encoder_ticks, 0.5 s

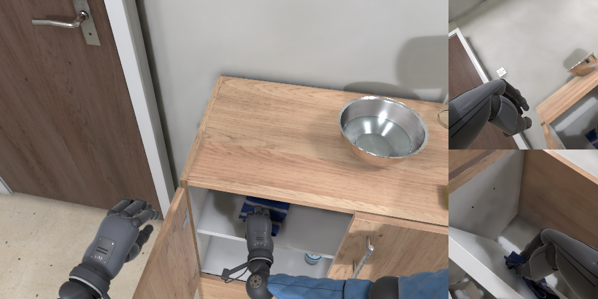R joints 26 10 -23 57 100 77 -67, 579 -418 574, 37 -70 -61, 30 -54 79, 0, tips 16 36 124, 24 51 125, 6 51 125, -13 47 120. L joints 82 8 -74 54 -26 37 91, 661 -133 889, 12 -76 -64, -11 63 -77, 12, tips 17 -32 124, 25 -61 124, 6 -61 124, -14 -61 121. Torso joints 219. Camera 339 95 1513, 36 -55 -75, -85 -52 -2
2344,2156,1789,2692,3189,2921,1289,0,16,36,124,24,51,125,6,51,125,-13,47,120,2977,2138,1210,2660,1748,2473,3084,12,17,-32,124,25,-61,124,6,-61,124,-14,-61,121,219

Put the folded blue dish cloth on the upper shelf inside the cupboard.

2345,2159,1795,2679,3191,2916,1309,0,18,49,120,23,43,122,6,46,123,-13,47,120,2978,2138,1210,2659,1748,2474,3083,12,17,-32,124,25,-61,124,6,-61,124,-14,-62,121,219
